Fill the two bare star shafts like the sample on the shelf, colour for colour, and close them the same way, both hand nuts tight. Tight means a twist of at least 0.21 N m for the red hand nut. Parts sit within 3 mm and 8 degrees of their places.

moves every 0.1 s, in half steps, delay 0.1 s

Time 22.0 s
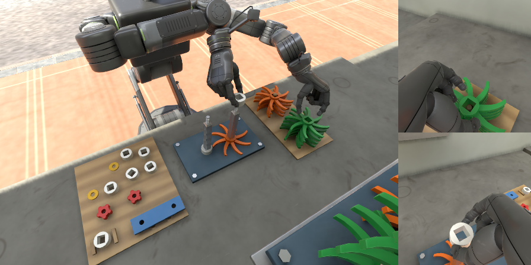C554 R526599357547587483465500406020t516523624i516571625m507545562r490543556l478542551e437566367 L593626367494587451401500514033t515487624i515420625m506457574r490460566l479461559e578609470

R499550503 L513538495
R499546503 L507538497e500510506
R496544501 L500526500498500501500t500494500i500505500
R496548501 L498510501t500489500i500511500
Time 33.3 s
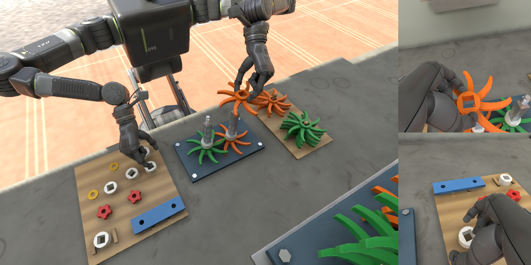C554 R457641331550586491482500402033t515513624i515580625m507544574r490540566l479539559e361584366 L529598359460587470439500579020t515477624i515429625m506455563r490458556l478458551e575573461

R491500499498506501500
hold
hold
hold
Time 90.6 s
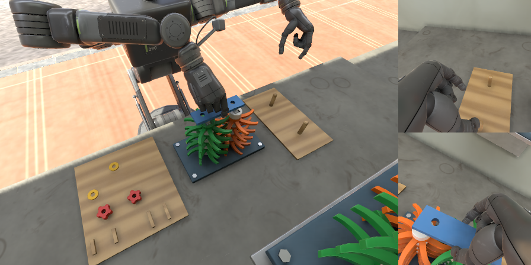C554 R512602349522597511546500411023t515520624i515573625m506545562r490543556l478542551e410551366 L578597410477587455411500545033t515486624i515420625m507457574r490460566l479461560e577584516

R503512503
R496516501
R496520501
R496524501e506502500
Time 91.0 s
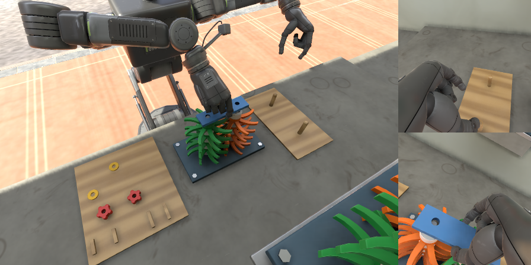C554 R515605350523597511546499411023t515520624i515573625m506545562r490543556l478542551e412552365 L578597409477587455411500545033t515486624i515420625m507457574r490460566l479461560e577584516

R496524501t502515497i501485497e506502500
R496514501t500505499i500495499e504504499
Rt500499500i500501500
Rt500499500i501501500
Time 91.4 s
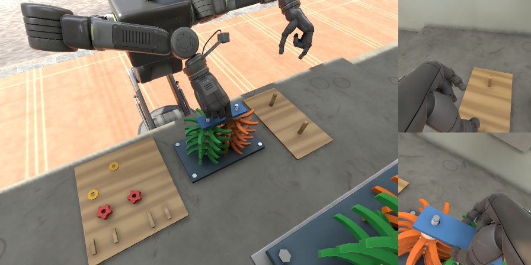C554 R515610350523597511546499411024t515520624i515574625m506545562r490543556l478542551e413553365 L578597409477587455411500545033t515486624i515420625m507457574r490460566l479461560e577584516

R498498501t500498500i501501500
Rt500498500i500502500
Rt500494500i500505500m500500502r500499501l500499501
Rt500493500i500507500m500499506r500499502
Ri500505500m500498507r500498506l501498505
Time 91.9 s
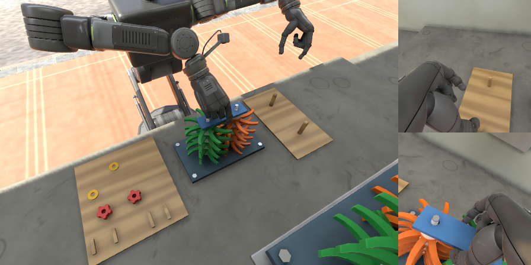C554 R515610350523597511546499411032t515514624i515579625m506545564r490542556l478541551e413553365 L578597409477587455411500545033t515486624i515420625m507457574r490460566l479461560e577584516

Rm500499507r500499504l501499503
Rm500500506l501499505
Rr500498503l500499504
R496494501r500498503l500499504
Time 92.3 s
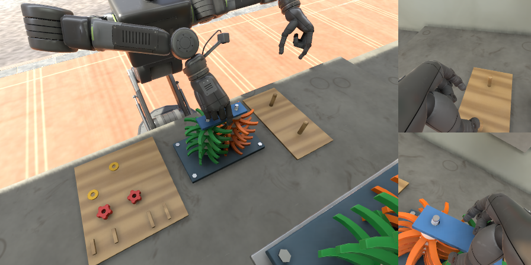C554 R515610350523597511546499411037t515510624i515583625m506543573r490541561l479540556e413553365 L578597409477587455411500545033t515486624i515420625m507457574r490460566l479461560e577584516

R494474500r500499503
R489452498
R476442494r500501501
R462446489r500501501
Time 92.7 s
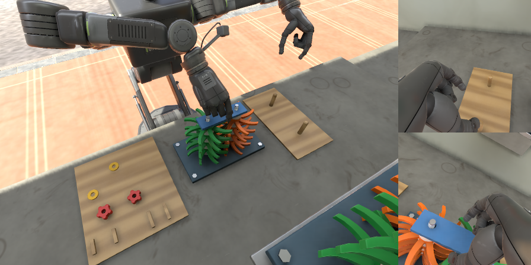C554 R513604350523597510546499411037t515510624i515583625m506543574r490539565l478539559e412551366 L578597409477587455411500545033t515486624i515420625m507457574r490460566l479461560e577584516

R437464481r500501501
R419484477
R407494475
R411494478e418508503
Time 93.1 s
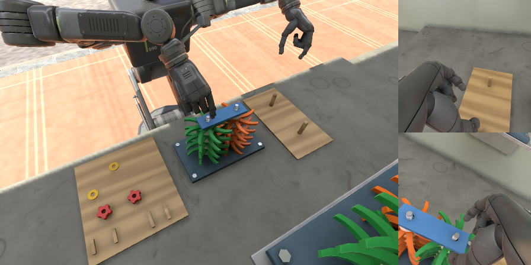C554 R500598346523597510546499411037t515510624i515583625m506543574r490540566l478539559e399550366 L578597409477587455411500545033t515486624i515420625m507457574r490460566l479461560e577584516

R425496483
R444496487
R469498492
hold
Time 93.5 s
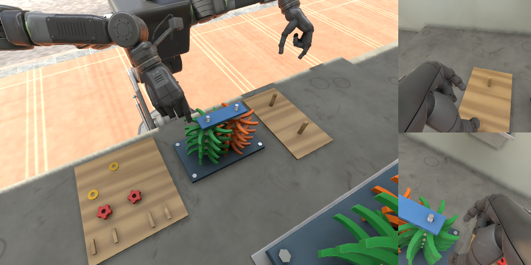C554 R486598342523597510546499411037t515510624i515583625m506543574r490540566l478539559e384553366 L578597410477587455411500545033t515486624i515420625m507457574r490460566l479461560e577584516

hold
hold
hold
R496498501t500498501i500504501
Rt500491501i500511501
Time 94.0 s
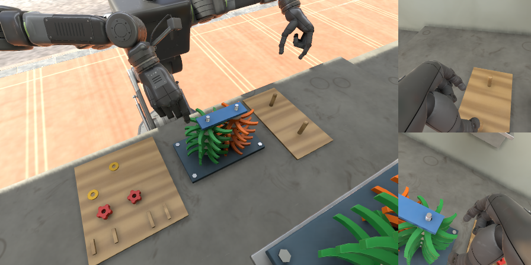C554 R485598342523597511546499411038t515510624i515583625m506543574r490540566l478539559e383553366 L578597409477587455411500545033t515486624i515420625m507457574r490460566l479461560e577584516

Rt500484500i500517499
Rt500482498i500517497
Rt500487498
hold
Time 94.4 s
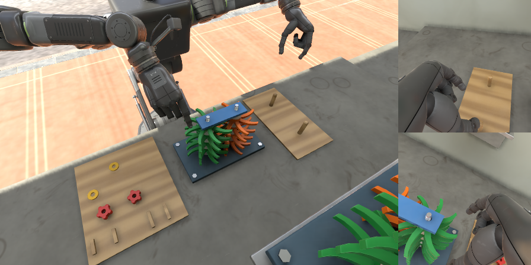C554 R485598342523597511546499411065t515492624i515603624m506543574r490540566l478539559e383553366 L578597409477587455411500545033t515486624i515420625m507457574r490460566l479461560e577584516

Ri500502500
hold
hold
R480512493499506503500t500501500i500493502
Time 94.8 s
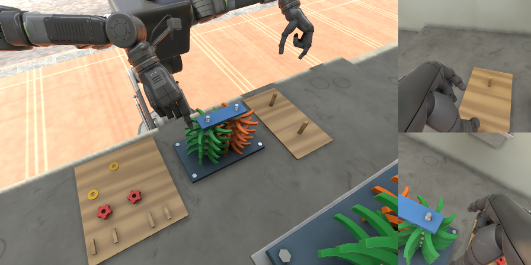C554 R485598342523597511546499411071t515488623i515606624m506543574r490540566l478539559e383553366 L578597409477587455411500545033t515486624i515420625m507457574r490460566l479461560e577584516

R459526483498512505500t500507502i500488502
R436540473498518507500t500512501i500489501
R423550465499522509500t500514500i500488495e459516505
R415556462500524511500t500511496i500489489e457520506
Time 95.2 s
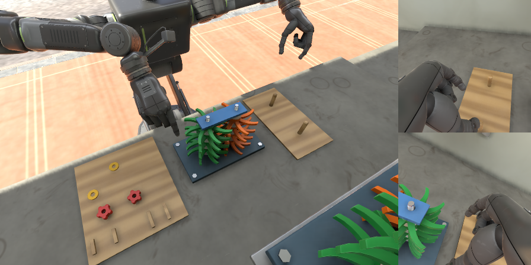C554 R476604338520598507537500407055t515498625i515593625m506543574r490540566l478539559e379555367 L578597409477587455411500545033t515486624i515420625m507457574r490460566l479461560e577584516

R417554463500522511500t500509492i501488483e461524504
R415558462500524511500t500511484i501491487e463528503
R417556463497524510500t501510486i501497494e463526505
R417556463497524510500t500504492i500499499e466524506
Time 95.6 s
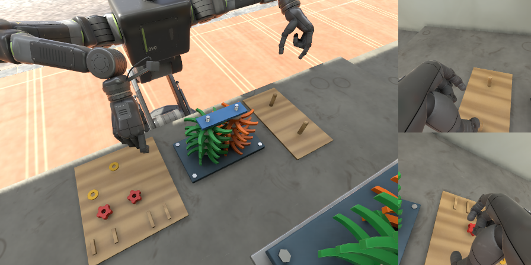C554 R458617329513599504520502402032t516513612i516577608m506543574r490540566l478539559e370560368 L578597409477587455411500545033t515486624i515420625m507457574r490460566l479461560e577584516

R417556463498524511500t499499500i500499499
R417556461498524511500t499502501i500495499m500500499r500500499l501500499
R415558462498524511500t500501500i500499500m500500501r500500501l501500500e471542502
R417556463499522509500t501505498i501497500m500500499r500500499l500500499e469548503
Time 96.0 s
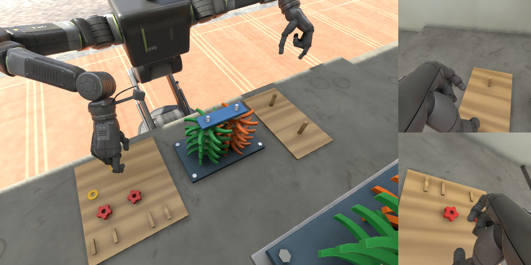C554 R440629321506600501502501400028t515516609i516574607m506543573r490540565l479539559e363566369 L578597409477587455411500545033t515486624i515420625m507457574r490460566l479461560e577584516

R417558461499520509500t501501498i500502501m500500501r500500501l500500501
R417552461498514507500e466542511
R418556465500510504500i499502500e464542513
R425550466499506503500 Le499496503
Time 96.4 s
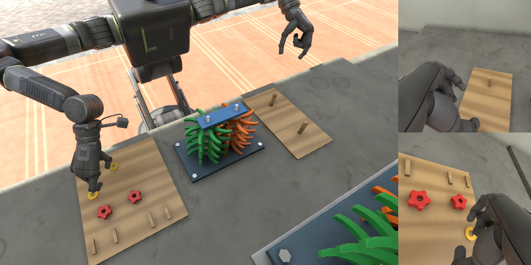C554 R422642312501600501489501401027t516518607i516576608m506543574r490540566l479539560e356575371 L578597409477587455411500545033t515486624i515420625m507457574r490460566l479461560e577584516

R438540472e474524516
R463522486498502501500
hold
hold
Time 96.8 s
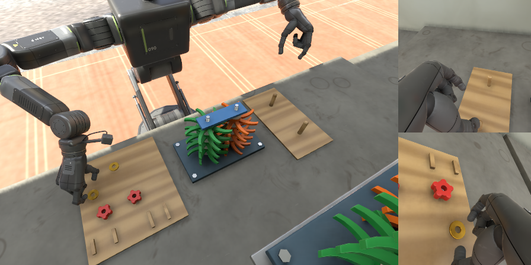C554 R412650307500600500487500401027t516517607i516576607m506543574r490540566l479539560e350581374 L578597409477587455411500545033t515486624i515420625m507457574r490460566l479461560e577584516

hold
hold
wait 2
R503498501
hold
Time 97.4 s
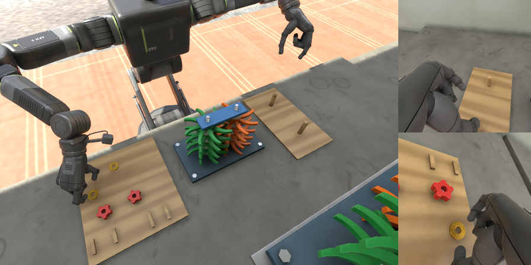C554 R412649307500600500487500401027t516517607i516576607m506543574r490540566l479539560e350581374 L578597409477587455411500545033t515486624i515420625m507457574r490460566l479461560e577584516

hold
hold
R494514489
R492530479
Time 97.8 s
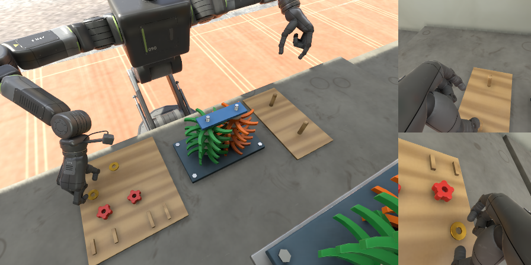C554 R412649307500600500487500401027t516517607i516576607m506543574r490540566l479539560e350581373 L578597409477587455411500545033t515486624i515420625m507457574r490460566l479461560e577584516

R494536485
R498530494499498498500e499522498
R497516499
Rt499500500
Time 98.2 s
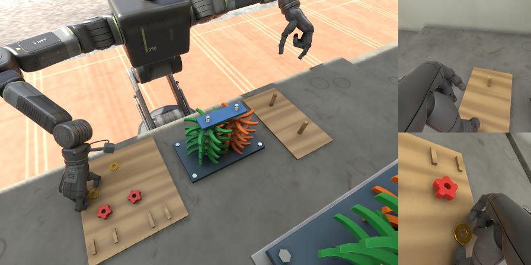C554 R412656304500600500488500401027t516517607i516576607m506543574r490540566l479539560e352584372 L578597409477587455411500545033t515486624i515420625m507457574r490460566l479461560e577584516

Rt501506500i501495501
Rt501512500i501489501
Ri501488501
Rt501508500i501495500
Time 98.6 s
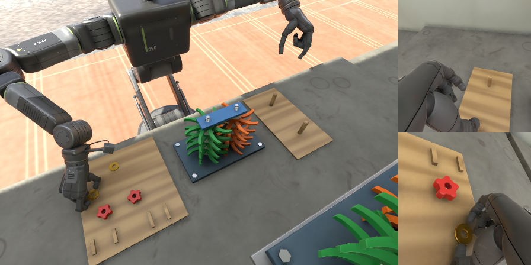C554 R411656304500600499488500401019t517523607i517571607m506543574r490540566l479539560e351585372 L578597410477587455411500545033t515486624i515420625m507457574r490460566l479461560e577584516

Rt499496499i500499499l500500499
Rt499498498i501496498m500500498r500500498l500501498
R499506503m500500497r500500497l501500497
Rt500502500i500496500m500500497r500500497l501500497
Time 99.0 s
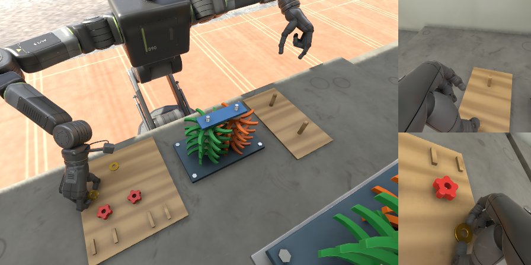C554 R411656304500600499488499401017t517523606i517568607m506543574r490540566l479539559e351585372 L578597409477587455411500545033t515486624i515420625m507457574r490460566l479461560e577584516

Ri500497500m500500497r500500497l500500498
Rt501504500i501496500m500500497r500501498
R499500503i501494499m500500497r500501498l500501498
R499490503
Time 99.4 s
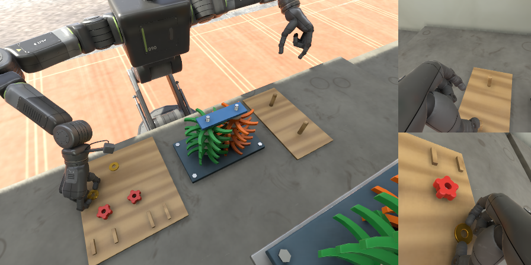C554 R411656304500600499488499401016t517524606i517568607m506543570r490540562l479539556e351585372 L578596410477587455411500545033t515486624i515420625m507457574r490460566l479461560e577584516

R499480503t500506498i501492498m500501498r500501498l500501498
R499470503t500507497i501491497m500501498r499501498
R509458507t500508497i501491497m500501498r499501498l500501498
R527442515t500509497i502490496m500500498r500501498
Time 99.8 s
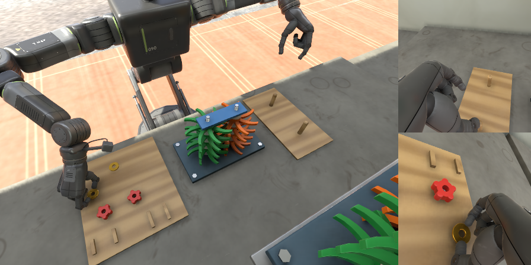C554 R411653304500600500488500401015t518524607i517566608m506544567r490542560l478541554e351584373 L578597409477587455411500545033t515486624i515420625m507457574r490460566l479461560e577584516

R551436528i502489495m500500498r500501498
R572438537t500510496m500500498r500501498l500500499
R582444542
R587446544e555460471
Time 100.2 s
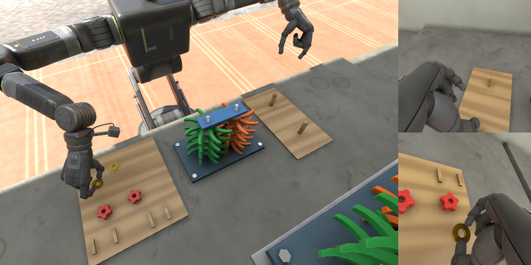C554 R421641309500600500488500401015t517525607i517566609m506545564r490543557l478541552e354580371 L578596409477587455411500545033t515486624i515420625m507457574r490460566l479461560e577584516

R588448546
R585446545
R585446545
R585446543
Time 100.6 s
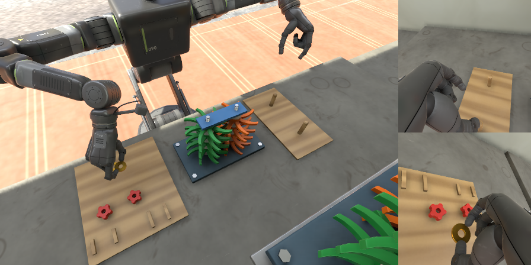C554 R440630318500600500488500401015t517525607i517566609m506545564r490543557l478541552e367572365 L578597409477587455411500545033t515486624i515420625m507457574r490460566l479461560e577584516

R583448544
R583448544
R585448543e580458496
R585448543502500499500
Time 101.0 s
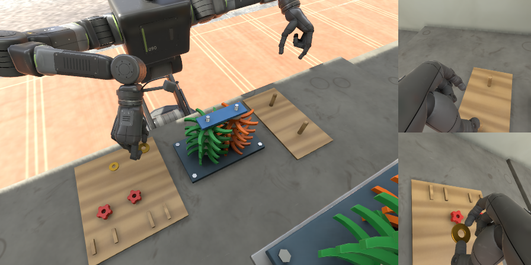C554 R458619327500600500488500401015t517525607i517566609m506545564r490543557l478541552e382565362 L578597409477587455411500545033t515486624i515420625m507457574r490460566l479461560e577584516

R583448544
R583450544
R588454546
R589464548
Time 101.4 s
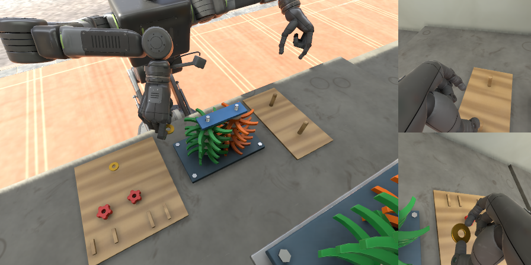C554 R477609336500600500488500401015t517525607i517566609m506545564r490543557l478541552e400557362 L578597409477587455411500545033t515486624i515420625m507457574r490460566l479461560e577583516

R590474547
R593482548
R593492548
R593502548
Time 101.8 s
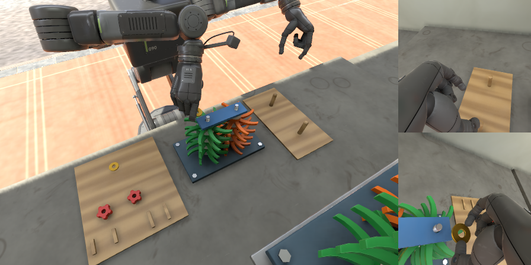C554 R497603346500600500488500401015t517525607i517566609m506545564r490543557l478541552e420553366 L578597409477587455411500545033t515486624i515420625m507457574r490460566l479461560e577583516

R586506547
R570504538
R546500525
R519500512
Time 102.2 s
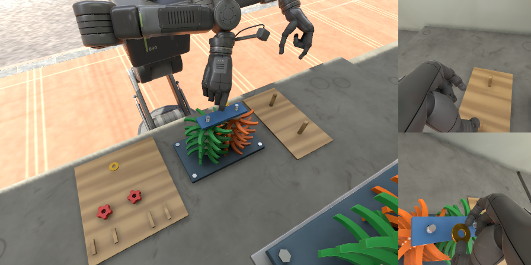C554 R516604356500600500488500401015t517525607i517566609m506545564r490543557l478541552e439555374 L578597410477587455411500545033t515486624i515420625m507457574r490460566l479461560e577583516

hold
hold
hold
hold
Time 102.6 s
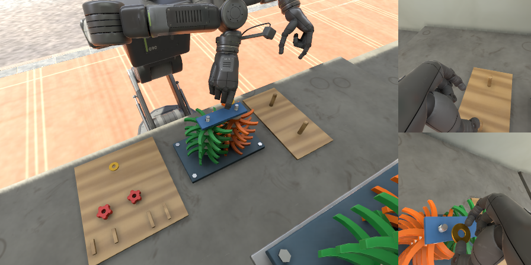C554 R518604357500600500488500401015t517525607i517566609m506545564r490543557l478541552e442555375 L578597409477587455411500545033t515486624i515420625m507457574r490460566l479461560e577583516

hold
R496498500
hold
hold
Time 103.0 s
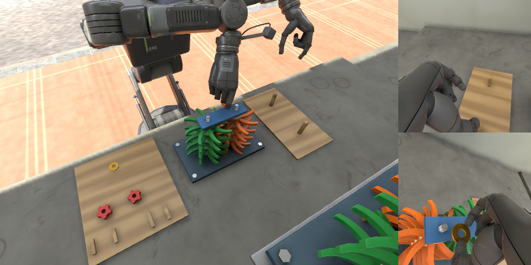C554 R518604357500600500488500401015t517525607i517566609m506545564r490543557l478541552e442555375 L578597409477587455411500545033t515486624i515420625m507457574r490460566l479461560e577583516

R496496501
hold
R500498500498500501500
R516500498491500499500e521518505
R533504498484500497500e538528511
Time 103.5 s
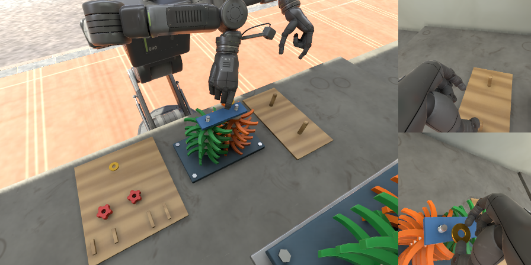C554 R519604357500600499488499401015t517525607i517566609m506545564r490543557l478541552e442555375 L578597409477587455411500545033t515486624i515420625m507457574r490460566l479461560e577583516

R532510499484500497500e532524511
R517512500489500498500e524516508
R504512500e511512502
R498512501e509518495
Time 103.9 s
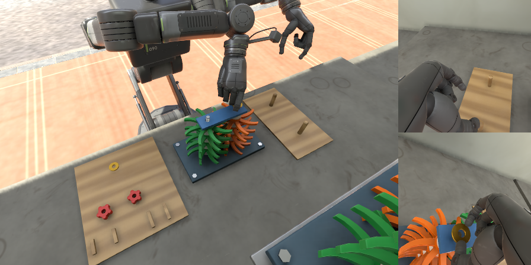C554 R525607356501599490488490401015t517525607i517566609m506545564r490543557l478541552e448560377 L578597410477587455411500545033t515486624i515420625m507457574r490460566l479461560e577584516

R496516501e506522493
R496520501t500507497i502491496m500500499r500500499l500500499e506522493
R498514501t500503499i501497499l500500499e507516497
Rt500499500i500501500m500500501r500500501l500500501
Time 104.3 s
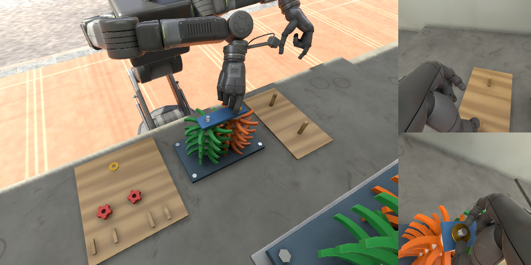C554 R525611356501599490488490401015t517525607i518566609m506545563r490543556l478541551e448564375 L578597409477587455411500545033t515486624i515420625m507457574r490460566l479461560e577583516

Rt500498500i499501500m500500501r500500501l500500501
Rt500497500i499502500
Rt499495500i499507500m500499503r500500502l500500501
Rt498493500i499510499m500499506r500498503
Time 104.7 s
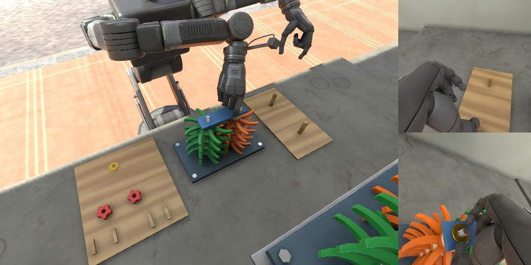C554 R525611356501599490488490401018t517522607i517568609m506545564r490543557l478541552e448565375 L578597409477587455411500545033t515486624i515420625m507457574r490460566l479461560e577583516

Rt499495500i499507499m500500506r500499503l501498504
Rt500498499m500500506r500497504l501499503
Rm500500504r500498504
Rm500500503l500500502
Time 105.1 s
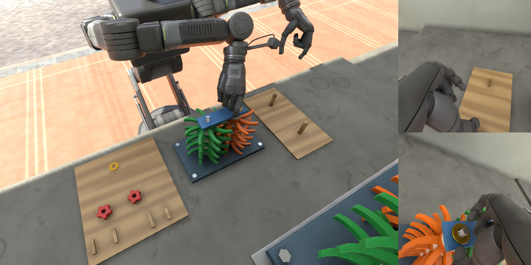C554 R525611356501599490488490401028t516517607i516576608m506544572r490540562l478540556e448565375 L578597409477587455411500545033t515486624i515420625m507457574r490460566l479461560e577583516

Rr500500502
R496492501r500500502l500500502
R497470503
R493446503r500501501l501500501
R473438497r500501501l501500501
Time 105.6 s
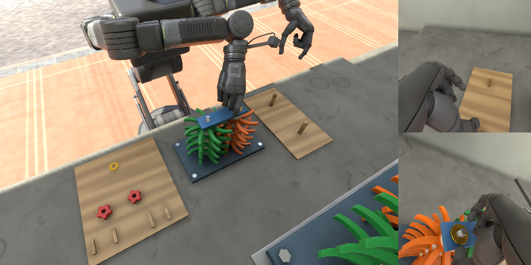C554 R525609356501599490488490401027t516517606i516576608m506544574r490539565l478540558e448563375 L578597409477587455411500545033t515486624i515420625m507457574r490460566l479461560e577583516

R448444486e453460488
R419466473l500499501e426460474
R401486465e409474464
R393496461e402486462
